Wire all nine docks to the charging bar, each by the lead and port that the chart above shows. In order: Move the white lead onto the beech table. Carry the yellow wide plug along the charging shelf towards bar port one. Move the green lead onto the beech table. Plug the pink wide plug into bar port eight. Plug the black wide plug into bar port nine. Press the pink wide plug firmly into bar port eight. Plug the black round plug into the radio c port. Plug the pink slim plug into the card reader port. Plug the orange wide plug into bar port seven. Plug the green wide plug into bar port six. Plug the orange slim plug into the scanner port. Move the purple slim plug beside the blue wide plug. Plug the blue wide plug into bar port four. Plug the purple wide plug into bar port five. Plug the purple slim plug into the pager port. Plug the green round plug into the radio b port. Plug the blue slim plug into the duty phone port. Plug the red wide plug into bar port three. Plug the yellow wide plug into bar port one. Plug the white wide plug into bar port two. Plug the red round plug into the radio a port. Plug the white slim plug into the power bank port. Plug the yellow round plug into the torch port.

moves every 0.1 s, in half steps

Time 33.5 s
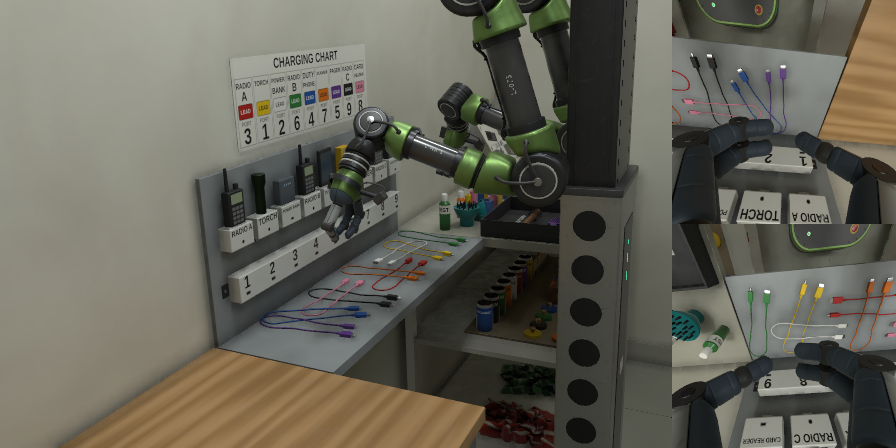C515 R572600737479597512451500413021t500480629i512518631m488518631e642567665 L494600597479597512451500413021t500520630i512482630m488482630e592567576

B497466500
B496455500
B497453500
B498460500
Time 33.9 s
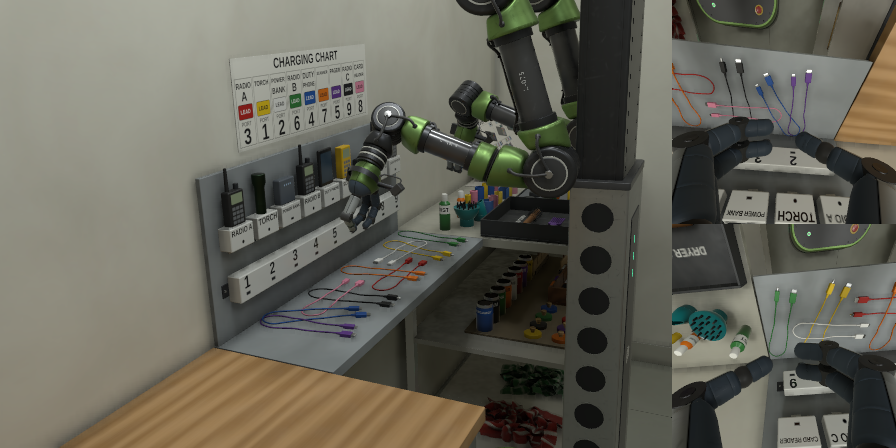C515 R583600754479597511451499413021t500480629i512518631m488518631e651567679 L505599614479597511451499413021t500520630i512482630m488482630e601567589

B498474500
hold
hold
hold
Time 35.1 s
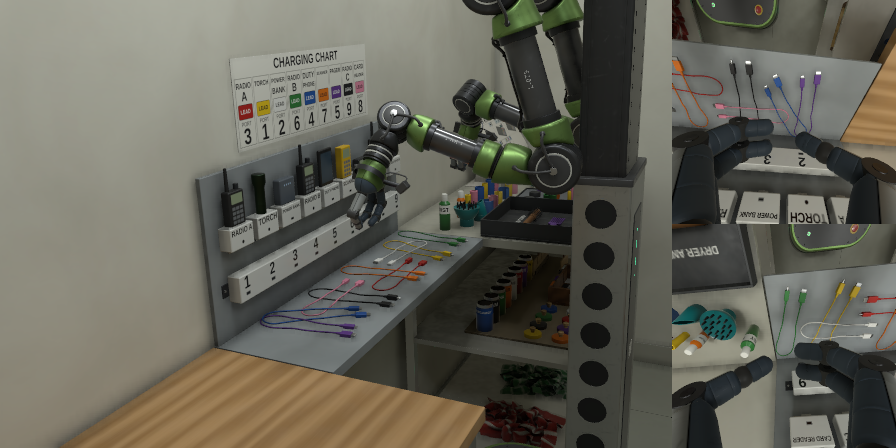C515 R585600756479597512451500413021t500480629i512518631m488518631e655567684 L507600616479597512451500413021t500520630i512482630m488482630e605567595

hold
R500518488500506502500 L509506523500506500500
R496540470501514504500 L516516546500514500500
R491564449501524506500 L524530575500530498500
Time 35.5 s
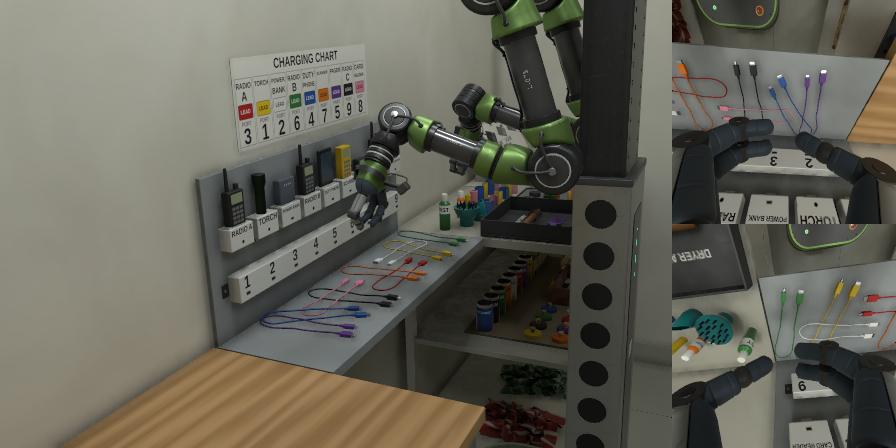C515 R584604753479597513447500415021t500480629i512518631m488518631e657567685 L508601621480597512447500415021t500520630i512482630m488482630e605567594

R488580435504536507500 L530540596497548496500
R484596424504544509500 L534550615497564496500
R483606418504550511500 L537554627497576496500
R482614416506552511500 L538556635497582496500
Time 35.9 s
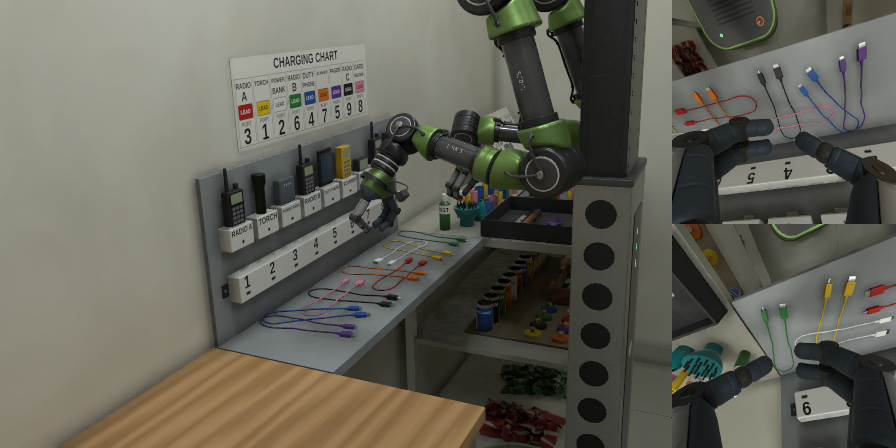C515 R581620740478595521427498431021t500480629i512518631m488518631e664566692 L514610640487598516420499440021t500520630i512482630m488482630e600567587

R483618418506552511500 L539558639497586495500
R485612428506544507500 L539558639497588495500
R490600441503534505500 L537560639497588496500
R491580459501520504500 L537560637496586499500
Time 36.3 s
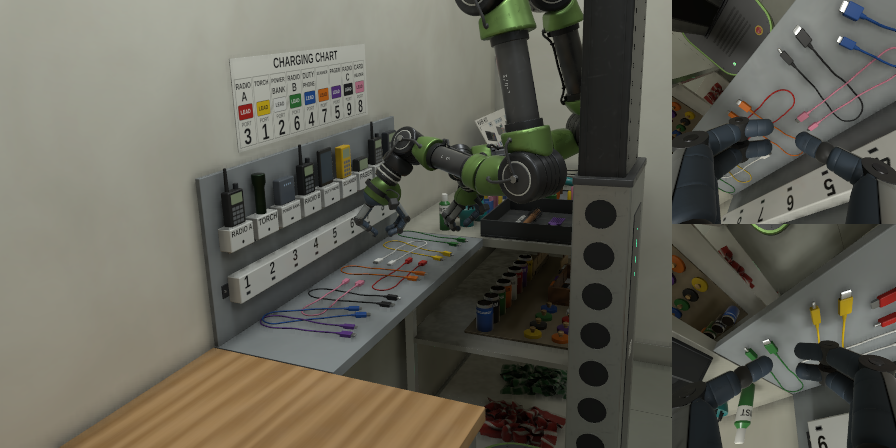C515 R579637730480593530414498450021t500480629i512518631m488518631e660568703 L520619661497599516402500481021t500520630i512482630m488482630e591569587

R495560475498512502500 L535562638496586499500
R497534486 L535562638496584499500
L531566637498582498500
L528568635498578500500
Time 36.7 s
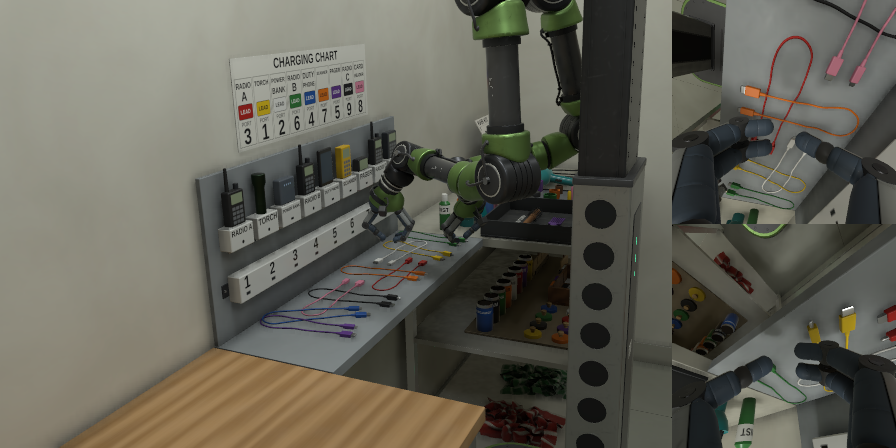C515 R578645726481593531411497454021t500480629i512518631m488518631e656569704 L526630684505599512405502530021t500520630i512482630m488482630e581572597

R502500500 L521572632498570502500
L514570616498556502500
L504564595500538502500
L495552566502522500500
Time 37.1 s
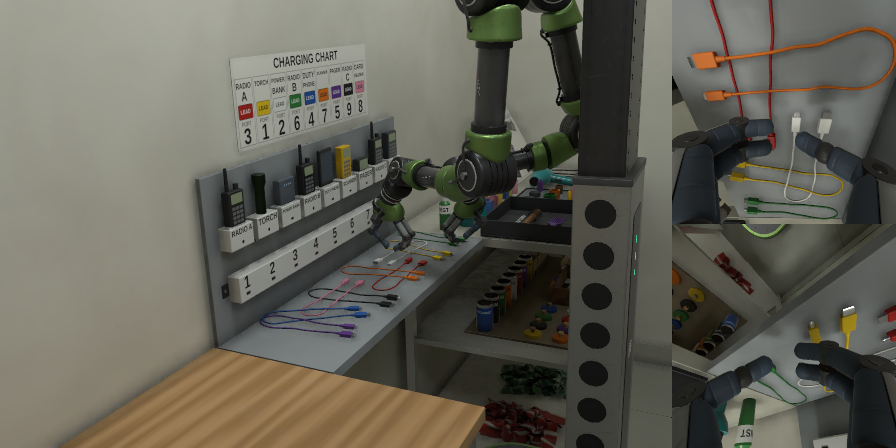C515 R578645727480593531411496454021t500480629i512518631m488518631e657569704 L529643706508599507422502562021t500520630i512482630m488482630e574572612

L490540541
L492524520
hold
hold
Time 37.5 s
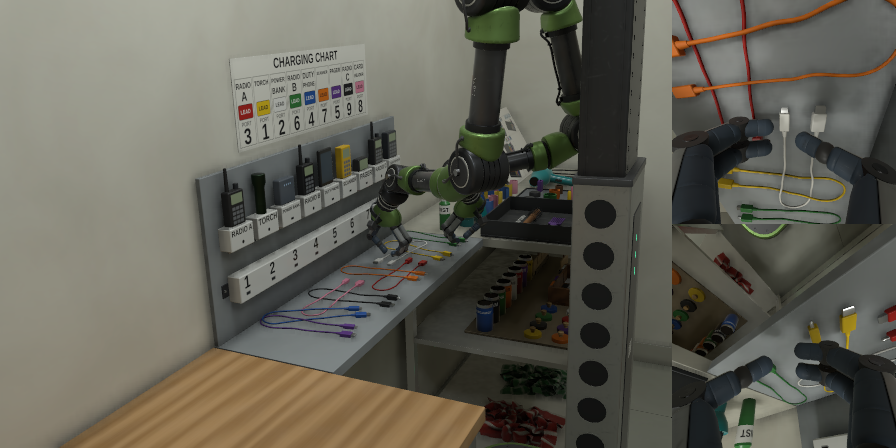C515 R578645727480593531411496454021t500480629i512518631m488518631e657569704 L528648710508599507424502564021t500520630i512482630m488482630e571572618

hold
hold
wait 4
L504506497504502499500
L506512499505504497500
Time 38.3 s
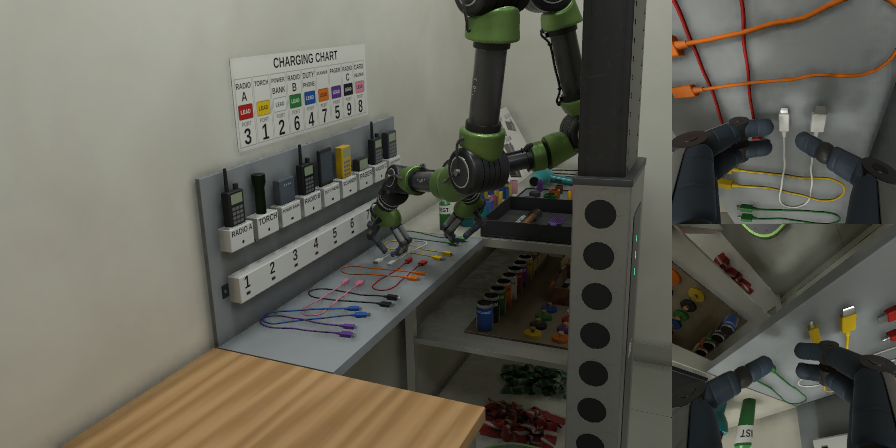C515 R578645727480593531411496454021t500480629i512518631m488518631e657569704 L528648710509599508424501565021t500520630i512482630m488482630e571572618

L506520499509504494500
L504520501509504494500
L504524501
L504528501504502497500
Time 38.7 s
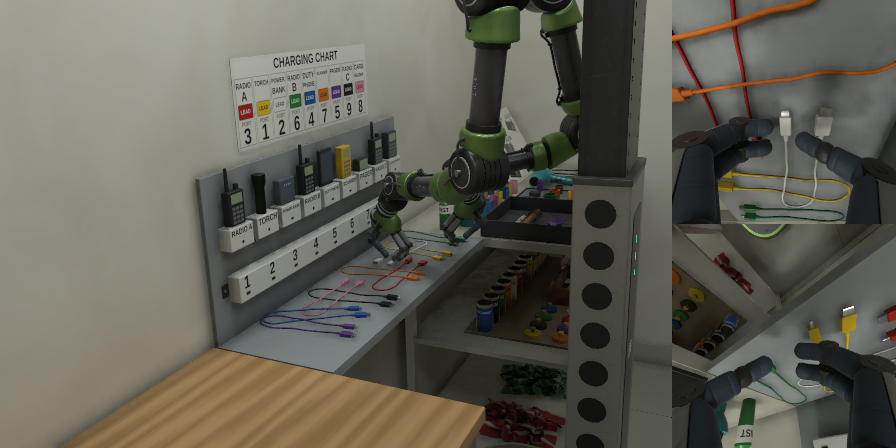C515 R578645727480593531411496454021t500480629i512518631m488518631e657569704 L529652711512599512425501566021t500520630i512482630m488482630e571572617

L502528500
L502524498
L502516498
hold
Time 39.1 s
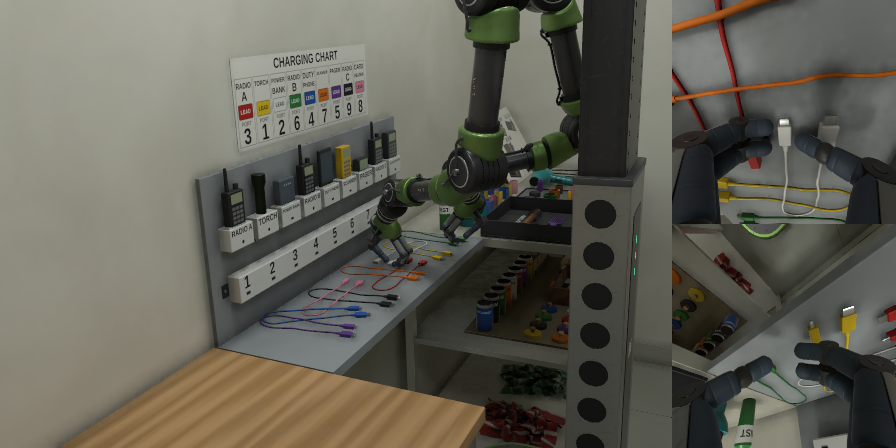C515 R578645727480593531411496454021t500480629i512518631m488518631e657569704 L529655711513598513425501567020t500519629i512482630m488482630e570572619

Li500500501
hold
hold
Lt500496501i500504501m500505500
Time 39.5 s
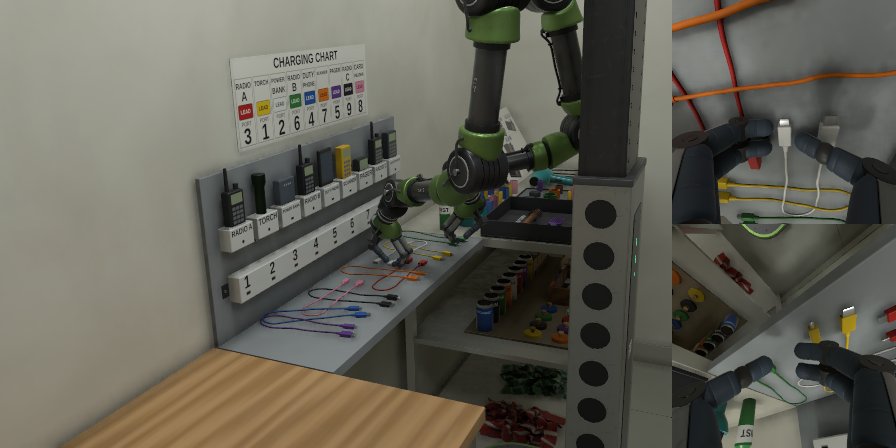C515 R579645726480593531411496454021t500480629i512518631m488518631e657569704 L529655711512598513425500567020t500519629i512482630m488482630e570572619

L504506497
Li500504501
L503506495t500496501i500504501m500505500
Lt500496501i500504501m500505500
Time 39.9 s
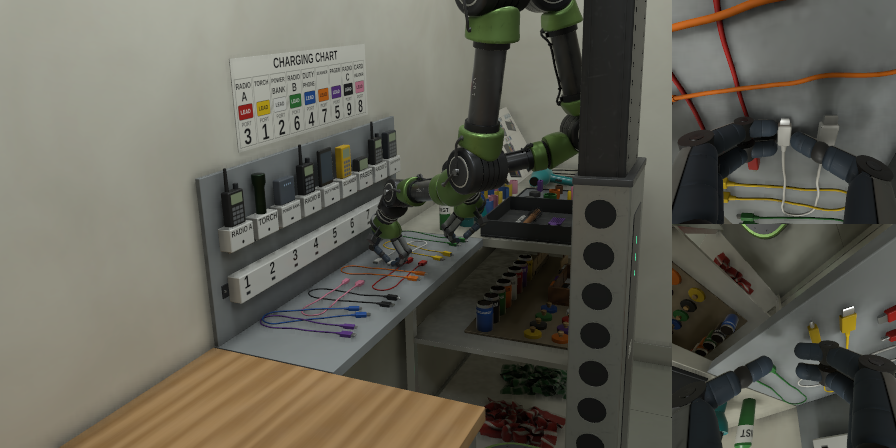C515 R578645727480593531411496454021t500480629i512518631m488518631e657569704 L529655711512598513425500567010t500514629i512486630m488488630e570572619

Lt500498501i500501501
Lt500497499i500502500m500502499
Lt500490493i500508496m500508495
Lt500483488i500513493m500513492
Lt500482487i500514493m500514492
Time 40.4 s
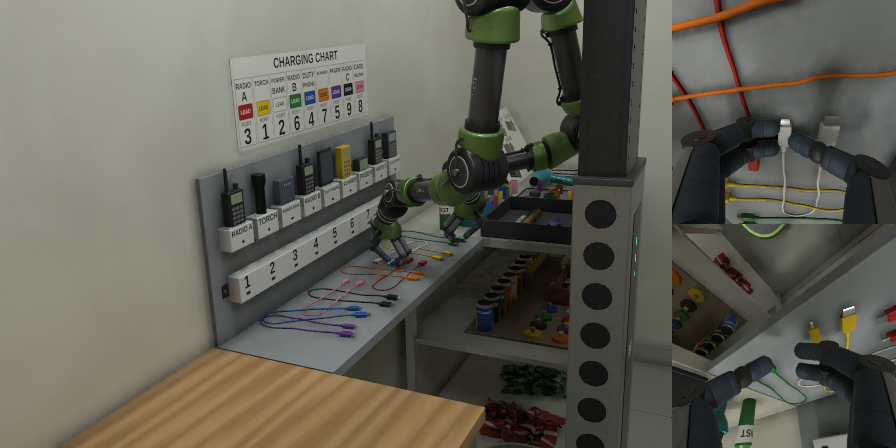C515 R579645727480593531411496454021t500480629i512518631m488518631e657569704 L529655711512598513425501567007t500512627i512488629m488489630e570572619

hold
Lt500487492
hold
Lt500486491
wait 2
L503496495498500500500
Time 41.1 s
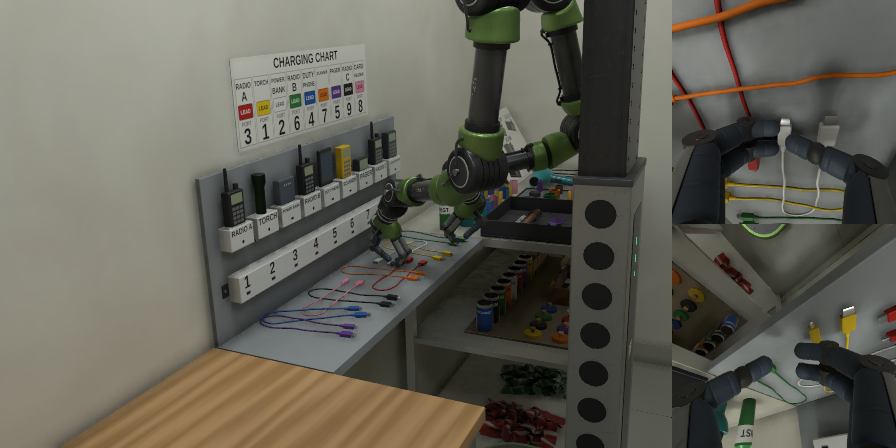C515 R579645727480593531411496454021t500480629i512518631m488518631e657569704 L529655711512598513425501567005t500510626i512488630m488489630e570572619

L504482497496500501500
L506454501495500503500
L510424508495498507500t500487491i500512493m500513492
L521392520492498510500t500490494i500509495m500510494
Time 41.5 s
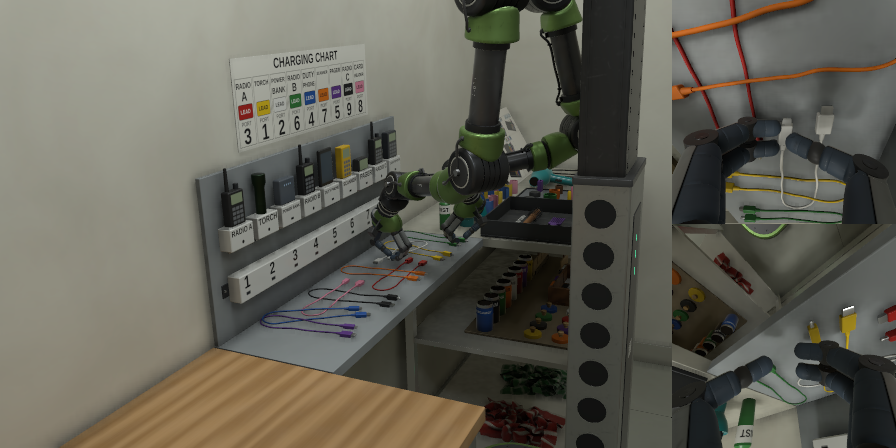C515 R578645727481593531411497454021t500480629i512518631m488518631e657569704 L529649711511599511425501566004t500510626i512489630m488489630e571572618

L529370531490496510500t500489494m500511494
L538358547489496508500t500488492i500511494m500512493
L543360560489496508500t500486490i500512493m500513492
L550368575491498506500t500485489m500514492
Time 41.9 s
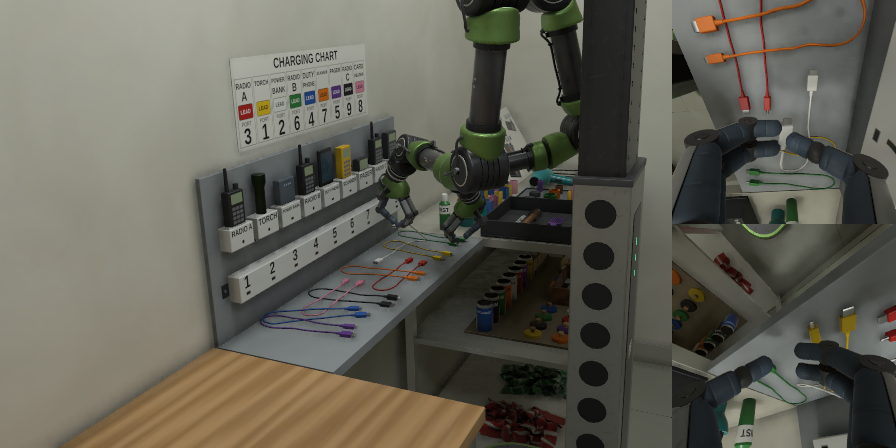C515 R579645726480593531411496454021t500480629i512518631m488518631e657569704 L535627718505600505424500565004t500511627i512489630m488489630e571571621

R498500498 L557376586491500506500t500484489
R487500495 L563388597493500506500
R473500487500500502500 L566402603493500506500t500487491i500510494m500512493
R457500480498500502500 L564426599t500489493i500509495m500510494
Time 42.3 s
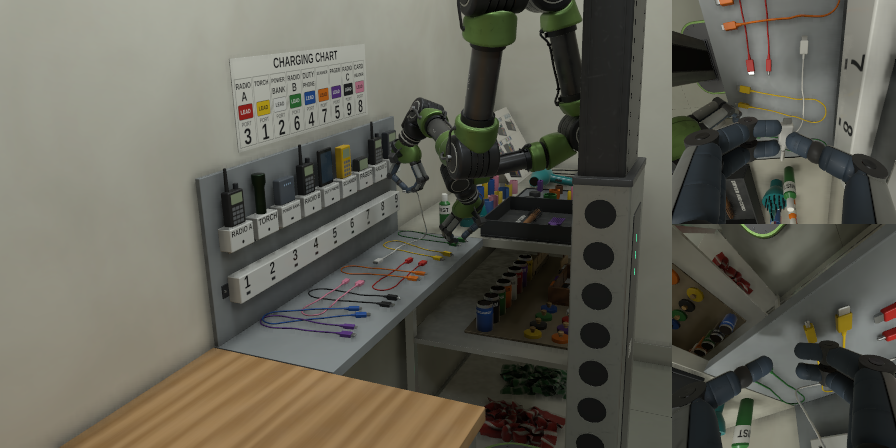C515 R576645726480593531411496454021t500480629i512518631m488518631e655569704 L544607734501600501423500564004t500510627i512489630m488489630e571567638

R448504476496500503500 L555446589
R442506475497500505500 L543466569m500510495
R446510477497500505500 L531478549
R459514482497500505500 L520490527
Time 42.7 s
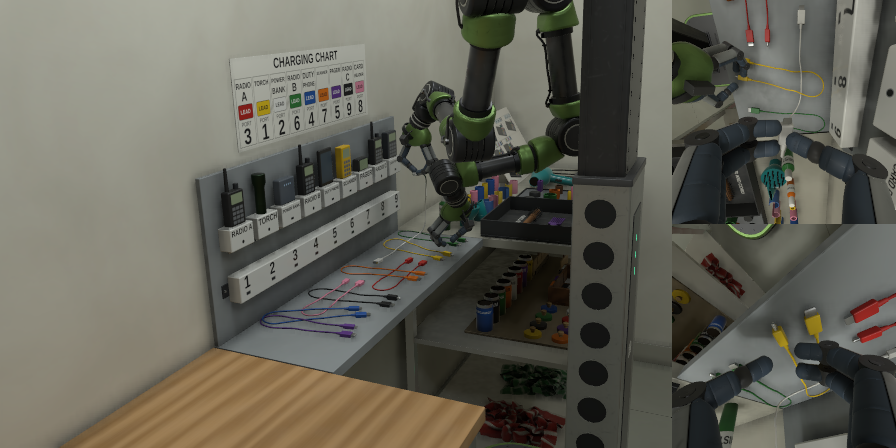C515 R568646723478593530411494454021t500480629i512518631m488518631e647571704 L552601747500600499423500564004t500511627i512489630m488489630e573561652

R472520485495500505500 L510494510500500500500
R486526491 L504498501
R493528495
R500526498
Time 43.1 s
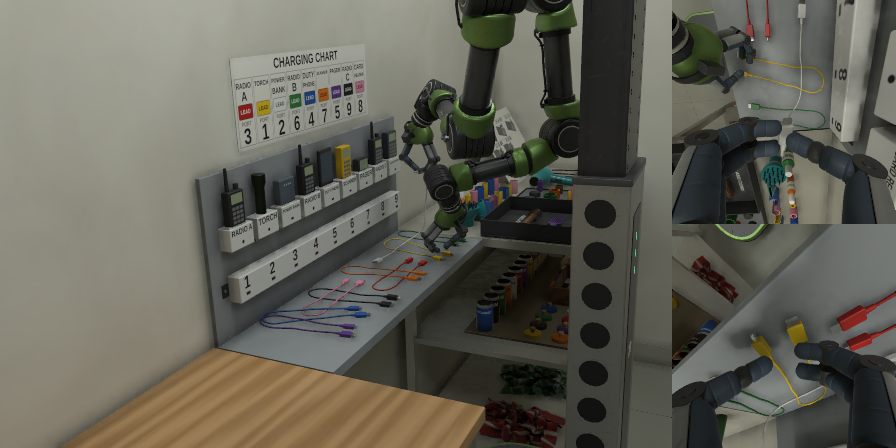C515 R563651721476593528411491455021t500480629i512518631m488518631e643572704 L554600749500600499423501564004t500511627i512489630m488489630e573560654

R500518498
hold
R502508498t500498502
Rt500496503
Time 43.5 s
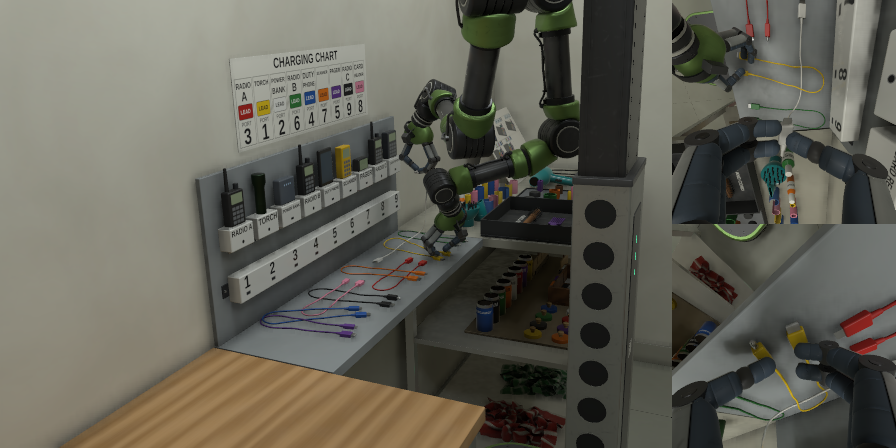C515 R563652721476593528411491455018t500483627i512518631m488518631e642572704 L554600749500600499423501564004t500511627i512489630m488489630e573560654

hold
Rt500495504
Rt500494505
Rt500493505i500501500 L505494503
L508486509
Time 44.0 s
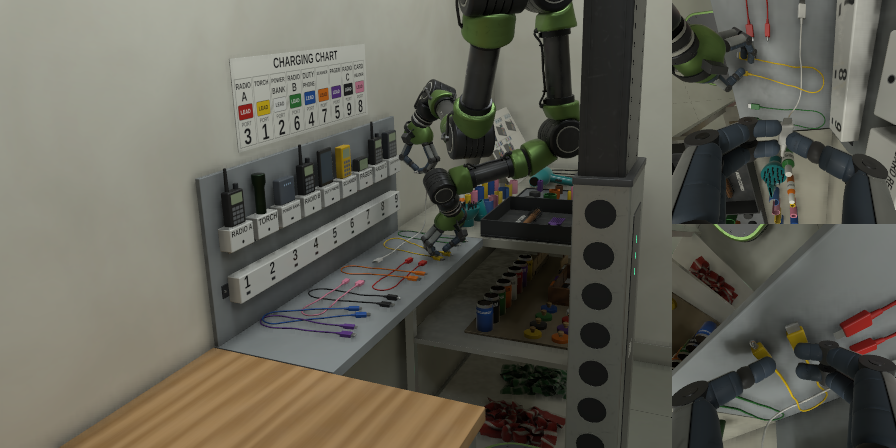C515 R563652721476593527411491455018t500484627i512518631m488518631e642572704 L554600749500600499423501564004t500511627i512489630m488489630e573560654

R502506500t500492505 L514468518
Rt500491505 L517452523t500488492i500508496
L520436528
Rt500491506i500499500 L523424532
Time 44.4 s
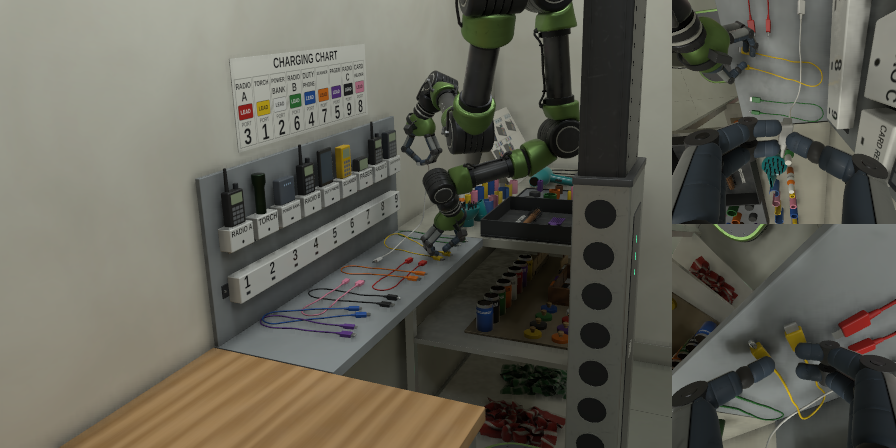C515 R563652721476593528411491455019t500483628i512519631m488518631e642572704 L556593753500600499423501564004t500510627i512489630m488489631e574557658

Rt500491506 L523416530
Rt500490506 L522412528
L521412524
L521416522
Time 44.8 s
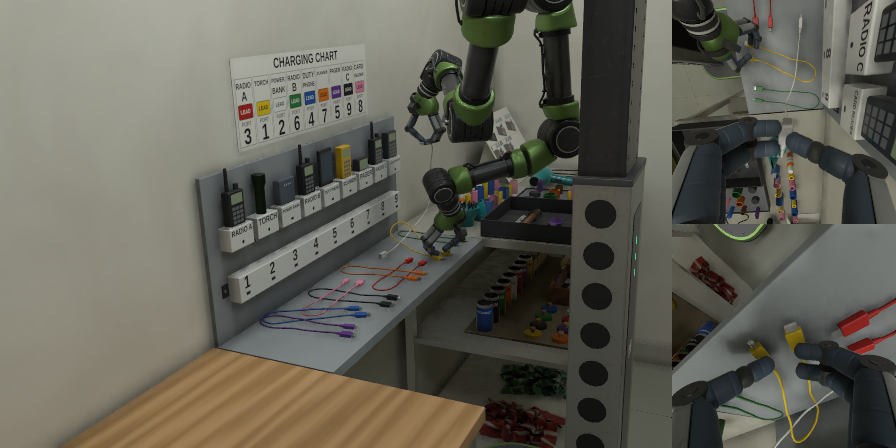C515 R563652720476593528411491455019t500482629i512518631m488518631e642572704 L560579758500600499423500564004t500510627i512489630m488489631e575551666

Rt500489506 L518424517
L515436513
L510452508
Rt500488506 L507466505
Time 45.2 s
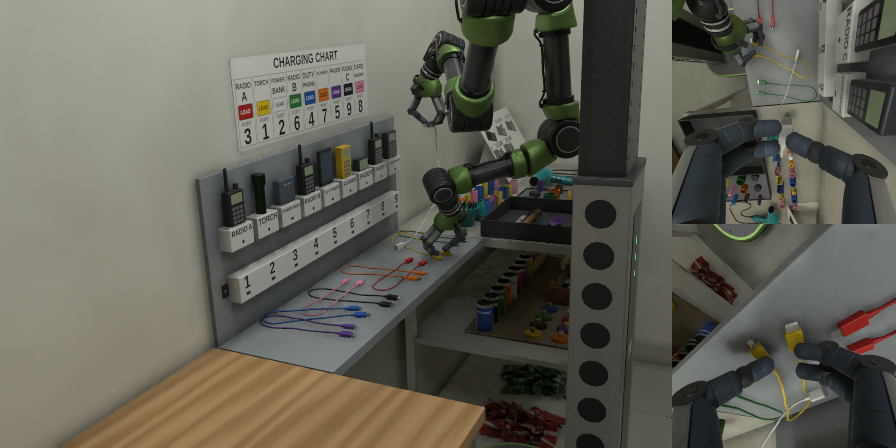C515 R563652720476593527411491455019t500482629i512518631m488518631e642572704 L562567761500600499423501564004t500510627i512489630m488489631e576547671

Rt500488505 L504480501
hold
Rt500488505
Rt500488505
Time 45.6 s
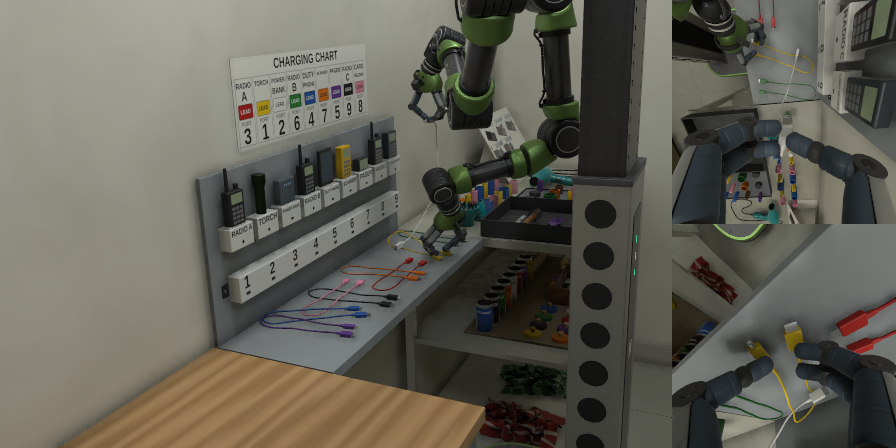C515 R563652720476593528411491455020t500481629i512518631m488518631e642572704 L563565761500600499423501564004t500510627i512489630m488489631e576546672

hold
hold
hold
hold
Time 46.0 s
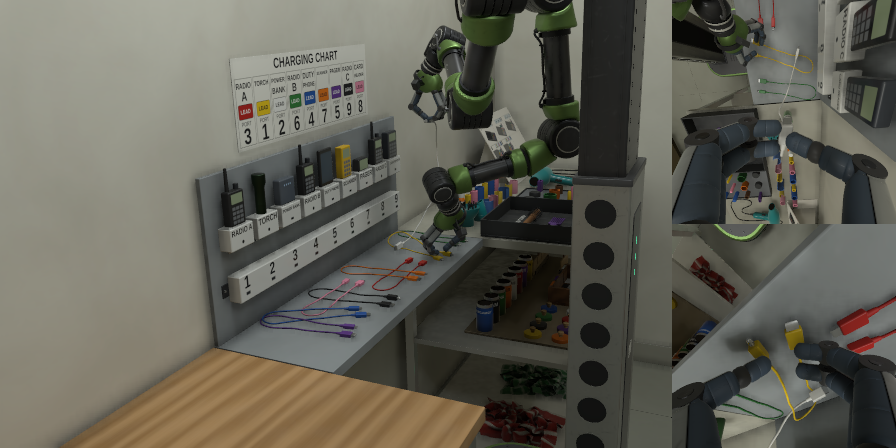C515 R563651721476593528411491455022t500479629i512518631m488518631e642572704 L563565761500600499423501564004t500510627i512489630m488489631e576546672

hold
L502488500
L504474499
Rt500492506 L507452503502498500500
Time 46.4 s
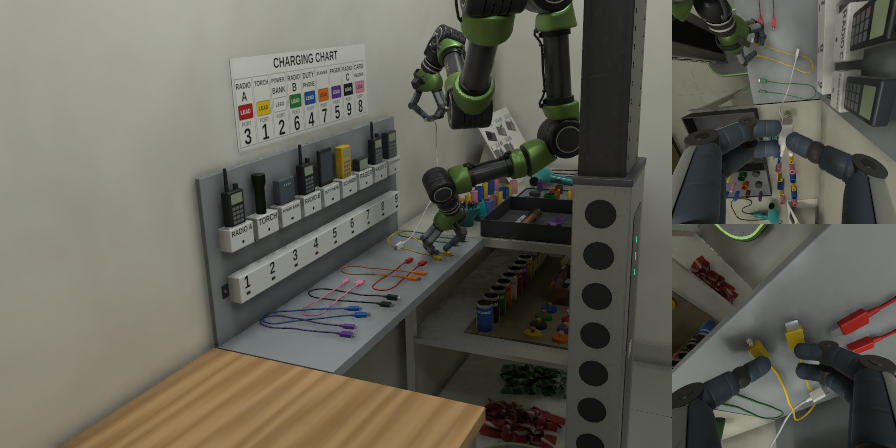C515 R563651721477593528411491455023t500479629i512518631m488518631e642572704 L563563761500600499423501564004t500510627i512489630m488489631e576545673

L509436502502496502500
L510420500502494502500
Rt500492505 L512408500500494500500
Rt500492505 L511402496500494500500
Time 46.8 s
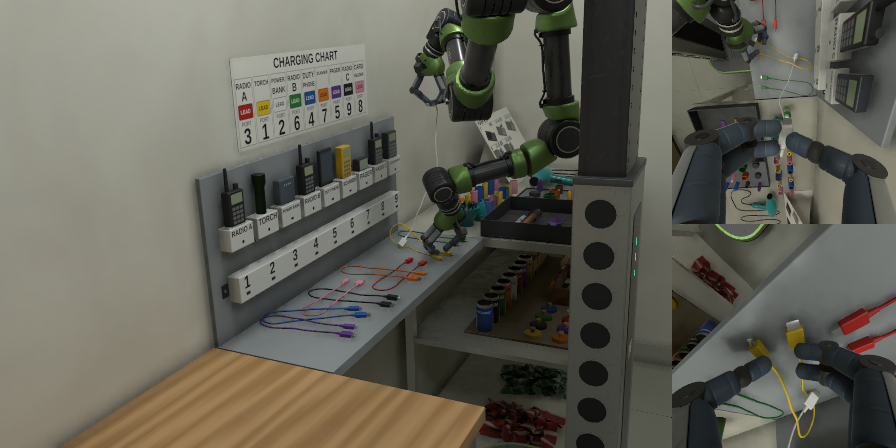C515 R563651721477593528411491455022t500479630i512518631m488518631e642572704 L565551762500600500422499562004t500510627i512489630m488489631e577540677

L511404494500492500500
Rt500493505 L511416492500492500500
L511430492500492500500t500488491
L509446492500494500500
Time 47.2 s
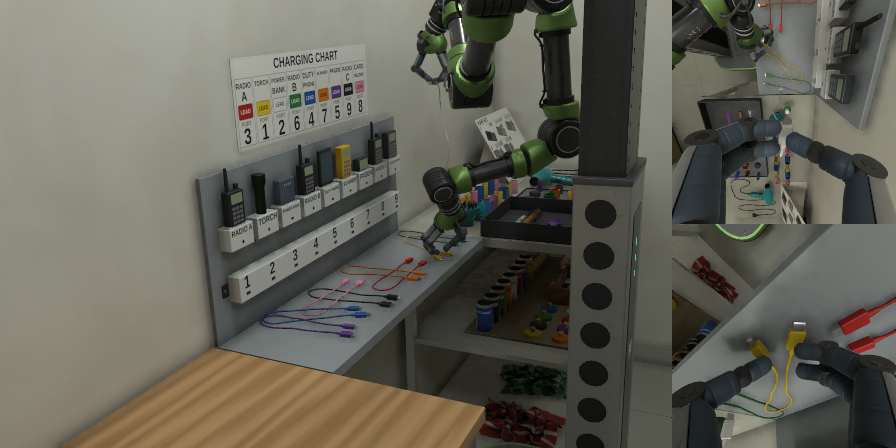C515 R563651721477593528411491455021t500480630i512518631m488518631e642572704 L566536761500600501419499559004t500510627i512489630m488489631e579534683

L507462492500494500500
L503478493
hold
hold
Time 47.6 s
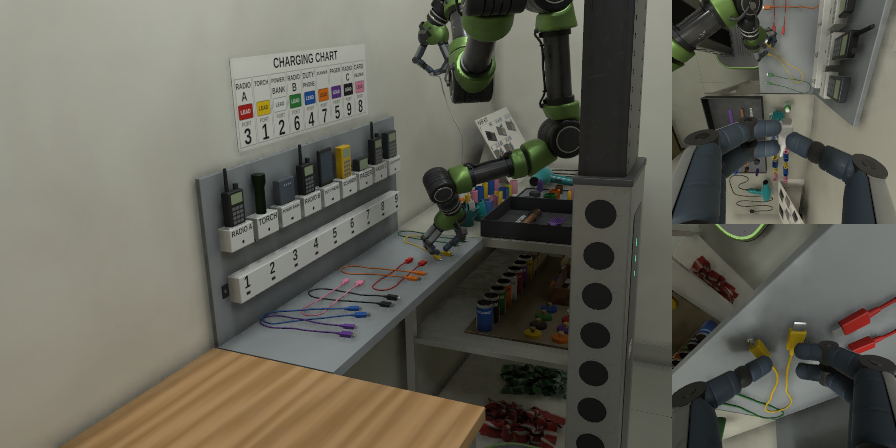C515 R563651721477593528411491455021t500480630i512518631m488518631e642572704 L567532761500600501417499556004t500510627i512489630m488489631e579531684

hold
Rt500493504
hold
hold
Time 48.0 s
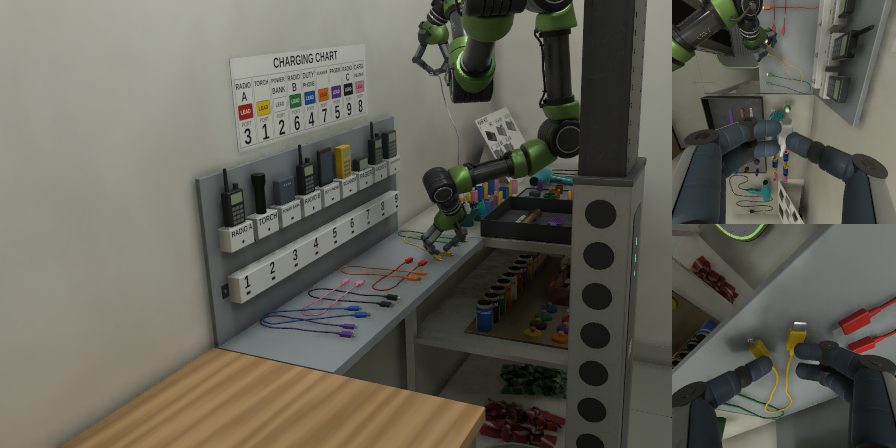C515 R563651721477593528411491455021t500480630i512518631m488518631e642572704 L567531761500600500417499556004t500510627i512489630m488489631e579531684

hold
hold
Rt500494504
hold
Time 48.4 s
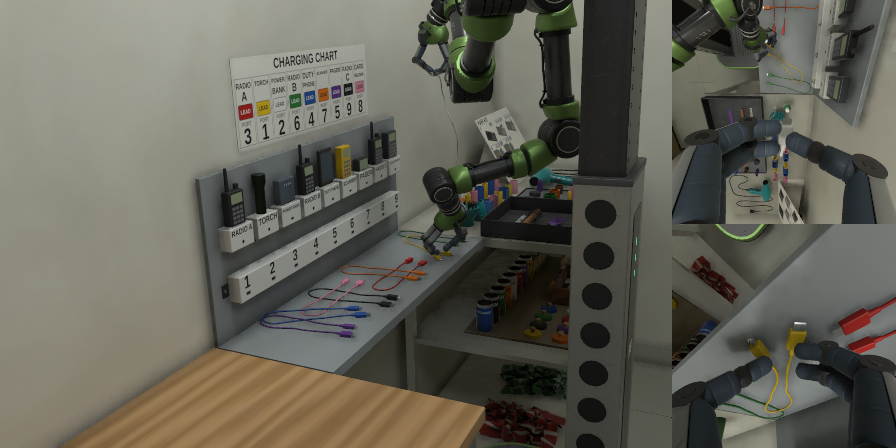C515 R563651721477593528411491455021t500480630i512518631m488518631e642572704 L567531761500600500417499556004t500510627i512489630m488489631e579531684

hold
hold
hold
Li500508497m500509496
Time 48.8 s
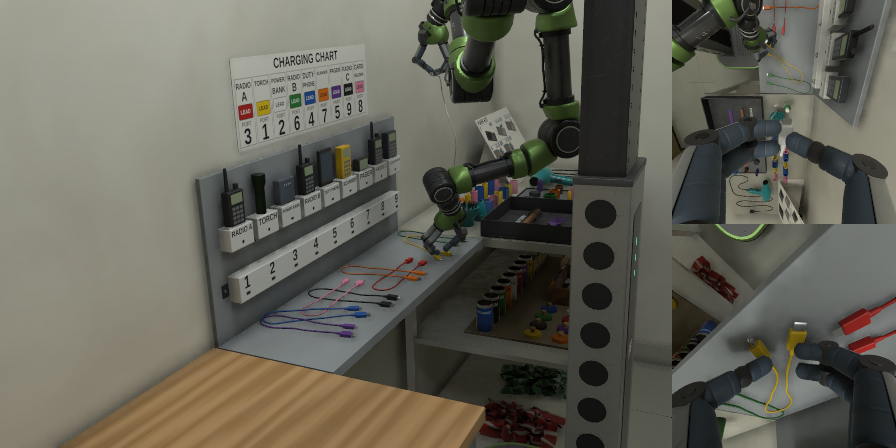C515 R563651721477593528411491455021t500480630i512518631m488518631e642572704 L567531761500600500417499556004t500510627i512489630m488489631e579531684

hold
hold
hold
hold
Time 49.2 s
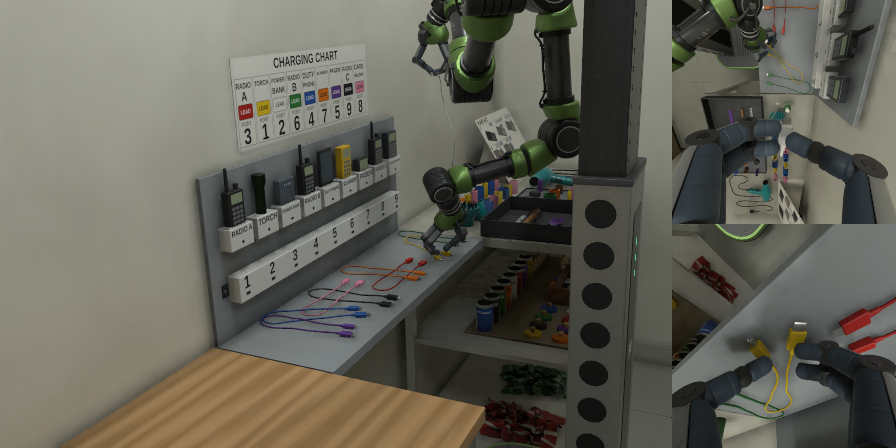C515 R563651721477593528411491455021t500480630i512518631m488518631e642572704 L567531761500600500417499556004t500510627i512489631m488489631e579531684

hold
hold
hold
hold
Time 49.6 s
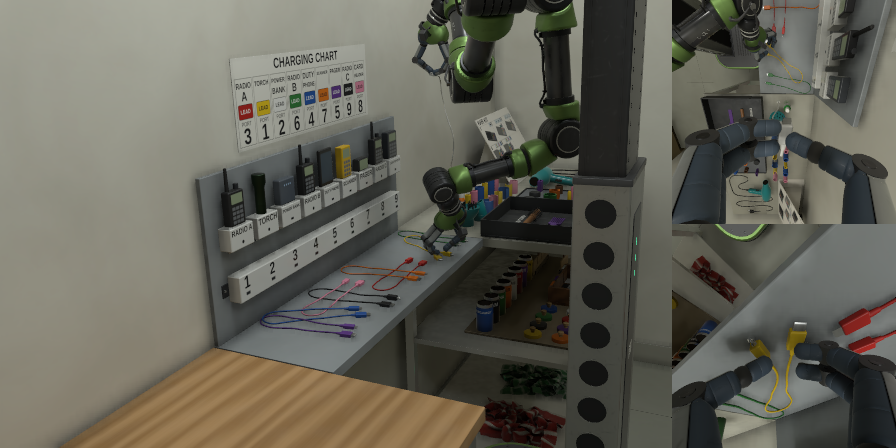C515 R563651721477593528411491455021t500480630i512518631m488518631e642572704 L567531761500600500417499556004t500510627i512489631m488489631e579531684

hold
hold
hold
hold
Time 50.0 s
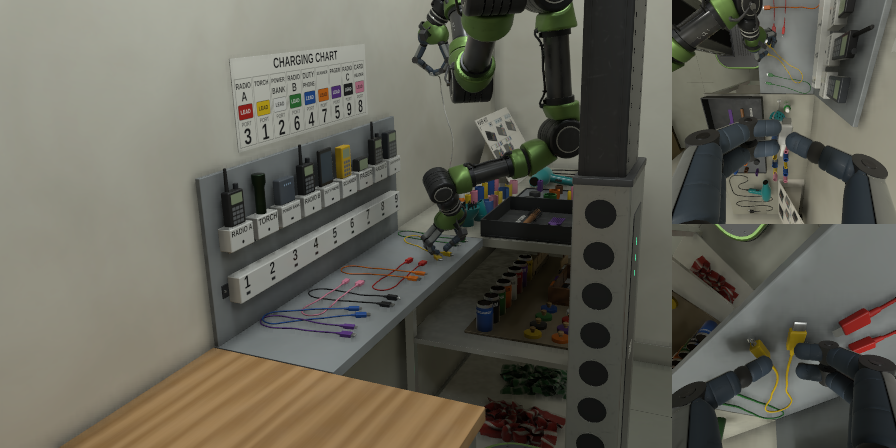C515 R563651721477593528411491455021t500480630i512518631m488518631e642572704 L567531761500600500417499556004t500510627i512489631m488489631e579531684

Rt500495504
hold
hold
Rt500494504
